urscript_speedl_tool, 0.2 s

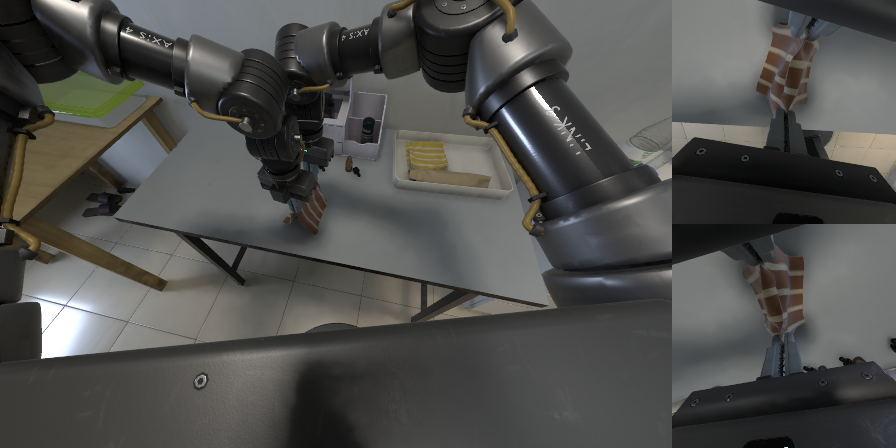R -66 448 428, -2 100 -5, -93 0 36, 4. L -100 448 332, 2 100 5, 93 0 -36, 3. Base. Head -5 58. Camera 554, 0 85 53, 100 0 0

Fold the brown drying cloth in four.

speedl(in_tool([0.005, -0.011, -0.084, -0.01, 0.00, 0.09]), a=5) # right
rq_move(247) # right
speedl(in_tool([0.004, -0.005, -0.079, -0.01, 0.01, 0.09]), a=5) # left
rq_move(255) # left
set_base([0.000, 0.000, 0.00])
set_head([0.00, 0.00])
